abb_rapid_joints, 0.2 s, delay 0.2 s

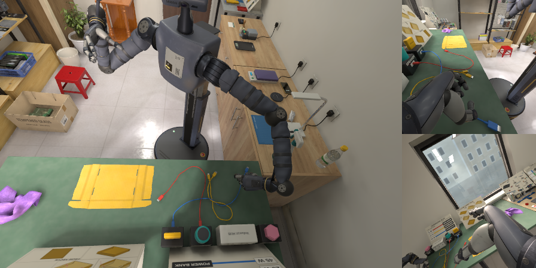R joints 42 29 8 141 81 -88 82, 378 -105 484, -4 93 -36, 99 10 14, 96, tips 15 -12 123, 21 106 124, 4 106 125, -13 107 122, -28 104 102. L joints -47 72 26 58 -47 96 101, 200 580 71, -39 -47 -79, -76 65 -1, 16, tips 17 -25 106, 17 -69 108, 7 -43 74, -10 -40 66, -21 -39 59. Torso joints 776. Base. Camera 690 571 917, -51 -29 -81, -64 76 13
T_ROB_R: MoveAbsJ [42.3,29.1,8.2,141.3,81.4,-88.1,82.2], vmax, fine, tool0;
T_ROB_R: g_MoveTo 96.0;
T_ROB_R: Set_thumb [14.9,-12.0,123.1];
T_ROB_R: Set_index [21.1,105.6,124.2];
T_ROB_R: Set_middle [3.9,106.3,125.3];
T_ROB_R: Set_ring [-12.6,106.7,121.6];
T_ROB_R: Set_little [-28.2,104.4,102.2];
T_ROB_L: MoveAbsJ [-46.8,72.1,25.6,57.9,-47.5,96.3,101.4], vmax, fine, tool0;
T_ROB_L: g_MoveTo 16.3;
T_ROB_L: Set_thumb [17.0,-24.7,106.5];
T_ROB_L: Set_index [17.4,-69.0,108.1];
T_ROB_L: Set_middle [6.7,-43.1,73.7];
T_ROB_L: Set_ring [-9.9,-39.9,65.6];
T_ROB_L: Set_little [-21.1,-38.7,59.2];
Set_torso [775.5];
Set_base [0.0,0.0,0.0];

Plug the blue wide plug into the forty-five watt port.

T_ROB_L: MoveAbsJ [-50.8,73.4,27.7,59.3,-54.8,100.3,86.5], vmax, fine, tool0;
T_ROB_L: Set_middle [6.7,-43.1,73.8];
T_ROB_L: Set_ring [-10.0,-40.0,65.2];
T_ROB_L: Set_little [-21.6,-38.9,58.3];
Set_base [0.2,0.0,0.0];
